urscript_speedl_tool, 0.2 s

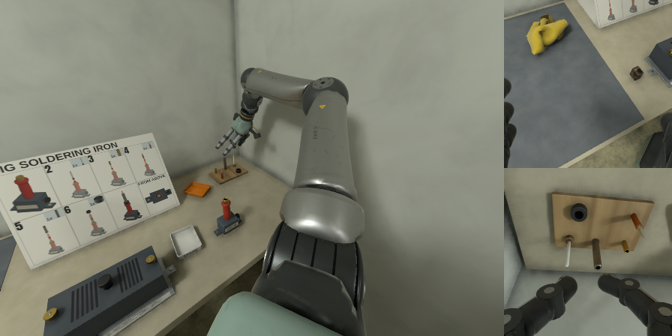R -67 339 771, -30 92 26, -65 0 -76, 18, tips 0 -19 145, 23 100 131, 0 17 147, -23 100 131. L -574 242 -122, -14 67 73, 99 4 16, 126, tips 0 76 145, 23 -74 147, 0 -74 147, -23 -74 147. Base. Head -67 31. Camera 510, 0 52 86, 100 0 0

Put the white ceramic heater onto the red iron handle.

speedl(in_tool([-0.087, -0.072, 0.130, -0.23, -0.09, -0.49]), a=5) # right
rq_move(220) # right
set_thumb([0.000, 0.000, 0.000]) # right
set_index([0.000, 0.000, 0.000]) # right
set_middle([0.000, 0.000, 0.000]) # right
set_ring([0.000, 0.000, 0.000]) # right
speedl(in_tool([0.000, -0.001, 0.001, 0.00, 0.00, 0.00]), a=5) # left
rq_move(0) # left
set_thumb([0.000, 0.000, 0.000]) # left
set_index([0.000, 0.000, 0.000]) # left
set_middle([0.000, 0.000, 0.000]) # left
set_ring([0.000, 0.000, 0.000]) # left
set_base([0.000, 0.000, 0.00])
set_head([0.00, 0.00])
